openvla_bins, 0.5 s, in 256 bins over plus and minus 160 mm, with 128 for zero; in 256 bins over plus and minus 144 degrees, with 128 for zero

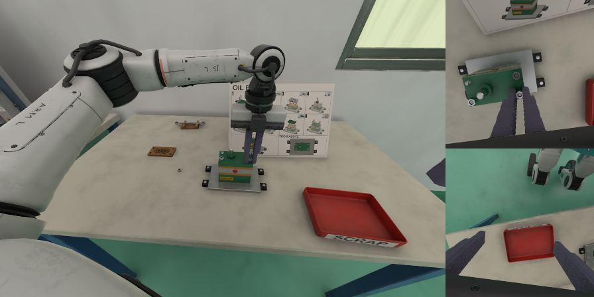R 370 54 185, -1 78 62, -92 -26 31, 128. L 86 30 461, 0 78 62, 100 6 -7, 12. Base. Head 24 38. Camera 430, 0 -78 -62

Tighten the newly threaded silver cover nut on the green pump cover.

128 128 128 128 128 128 255 128 128 128 128 170 161 0 128 128 128 128 128
